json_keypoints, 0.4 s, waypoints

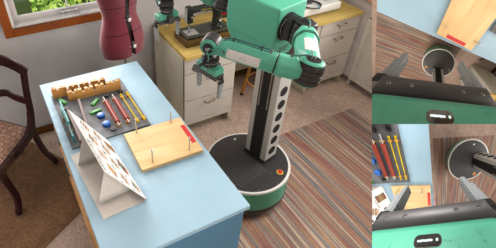R 440 -282 391, -1 0 -100, -100 9 1, 110. L 583 185 379, 0 0 -100, 0 -100 0, 110. Base. Camera 1463 1095 1267, -49 -58 -65, -77 64 0
{"right": {"points": [440.7, -282.4, 511.0, 504.4, -288.2, 390.5, 374.9, -276.8, 391.5]}, "left": {"points": [583.3, 184.6, 498.6, 583.0, 119.7, 378.5, 583.0, 249.7, 378.7]}, "base": [0.0, 0.0, 0.000]}

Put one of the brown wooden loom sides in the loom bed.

{"right": {"points": [439.9, -282.2, 511.3, 503.9, -288.1, 390.9, 374.4, -276.7, 391.7]}, "left": {"points": [582.6, 184.8, 498.9, 582.4, 119.8, 378.9, 582.4, 249.8, 379.0]}, "base": [39.0, -44.0, 0.099]}
